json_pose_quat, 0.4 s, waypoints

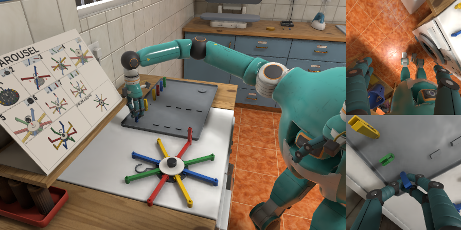R 505 -554 44, 4 3 -100, -21 98 3, 0, tips 0 -5 144, 12 14 147, -12 0 143. L 346 136 206, 0 0 -100, 0 -100 0, 126, tips 0 75 145, 12 -74 147, -12 -74 147. Base. Camera 807 272 589, -43 -73 -54, -86 51 -1
{"right": {"position": [0.505, -0.554, 0.044], "rotation": [0.020, -0.104, 0.994, 0.015], "gripper": 0.000, "thumb": [0.000, -0.005, 0.144], "index": [0.012, 0.014, 0.147], "middle": [-0.012, 0.000, 0.143]}, "left": {"position": [0.346, 0.136, 0.206], "rotation": [0.000, 1.000, 0.000, 0.000], "gripper": 0.126, "thumb": [0.000, 0.075, 0.145], "index": [0.012, -0.074, 0.147], "middle": [-0.012, -0.074, 0.147]}, "base": [0.000, 0.000, 0.000]}

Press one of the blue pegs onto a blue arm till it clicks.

{"right": {"position": [0.496, -0.543, 0.080], "rotation": [0.021, -0.110, 0.994, 0.015], "gripper": 0.001, "thumb": [0.000, 0.014, 0.132], "index": [0.012, -0.011, 0.136], "middle": [-0.012, -0.009, 0.138]}}
